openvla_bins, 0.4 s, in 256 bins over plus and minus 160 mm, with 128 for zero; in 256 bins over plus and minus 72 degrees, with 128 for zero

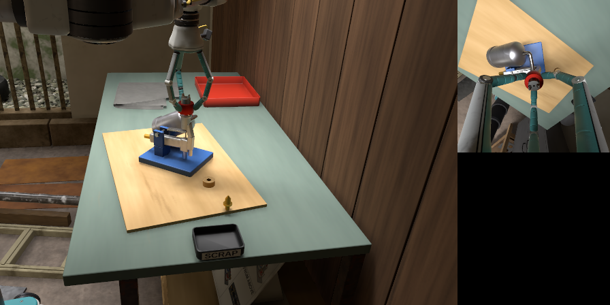R -112 -124 1027, -6 89 46, 41 44 -80, 35, tips 0 -24 198, 21 13 199, -20 12 198. Camera 562, 5 -89 -46

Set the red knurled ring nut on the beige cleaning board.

128 127 127 132 53 89 30 128 128 128 128 128 128 128 128 128
